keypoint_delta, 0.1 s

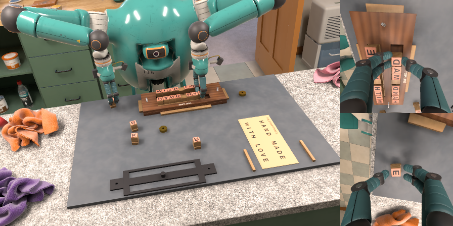R -286 692 1058, -1 100 0, 41 0 -91, 30, tips 0 -24 145, 12 23 147, -12 23 146. L 58 688 1045, 0 100 -2, 12 -2 -99, 17, tips 0 18 145, 12 -16 147, -12 -16 147. Base. Camera 1605, -5 60 80, 100 9 0

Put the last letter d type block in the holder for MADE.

R500505500498500504502500496t500500500i500500500m500499500 L499502497498500518501499489t500491496i500507498m500506497 B500500500
